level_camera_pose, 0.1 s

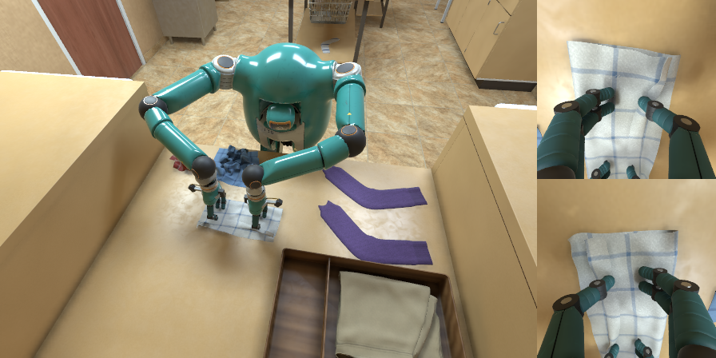R -228 857 569, 0 100 -2, 21 2 98, 32, tips 0 -25 146, 12 25 147, -12 25 147. L -73 858 527, 0 100 -2, -21 -2 -98, 32, tips 0 25 146, 12 -24 147, -12 -24 147. Base. Camera 878, -4 77 64, 100 5 0
R443714392500600498521502598032t500500500i500500500m500500500 L482714382500600498479498402032t500500500i500500500m500500500 B500500500

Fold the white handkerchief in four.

R443715392500600498521502598033i500499500m500499500 L482715382500600498479498402032i500501500
